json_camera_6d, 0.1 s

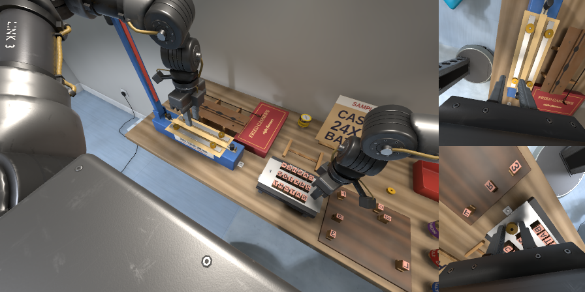R 315 146 567, 0 60 80, -86 41 -31, 30. L -88 -88 583, 0 60 80, 53 -68 51, 27. Base. Camera 620, 0 -60 -80
{"right": {"position": [0.315, 0.146, 0.567], "rotation": [0.515, 0.686, -0.514, -0.857, 0.410, -0.312], "gripper": 0.030}, "left": {"position": [-0.088, -0.088, 0.583], "rotation": [-0.851, -0.419, 0.317, 0.525, -0.679, 0.513], "gripper": 0.027}, "base": [0.000, 0.000, 0.000]}

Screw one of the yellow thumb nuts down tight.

{"right": {"position": [0.315, 0.141, 0.561], "rotation": [0.881, 0.379, -0.283, -0.473, 0.702, -0.533], "gripper": 0.030}, "left": {"position": [-0.088, -0.088, 0.582], "rotation": [-0.851, -0.419, 0.317, 0.525, -0.679, 0.512], "gripper": 0.027}, "base": [0.000, 0.000, 0.000]}
